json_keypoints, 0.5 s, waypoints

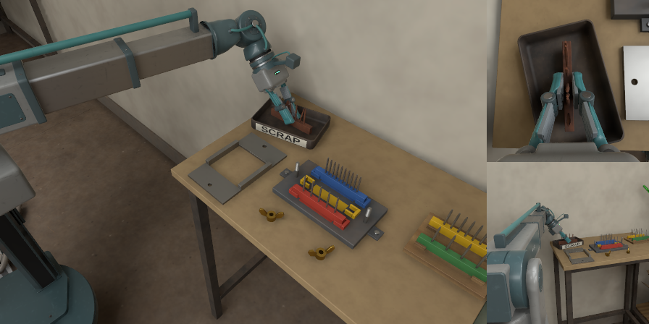R 381 767 34, 63 2 -78, 4 -100 0, 11. Base. Camera 830 180 609, -52 48 -71, 70 71 -2
{"arm": {"points": [305.0, 764.3, 127.6, 380.1, 782.5, 34.4, 381.3, 751.6, 34.5]}, "base": [0.0, 0.0, 0.000]}

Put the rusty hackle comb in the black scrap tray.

{"arm": {"points": [305.1, 764.3, 119.6, 379.7, 792.1, 26.4, 381.7, 742.0, 26.5]}}
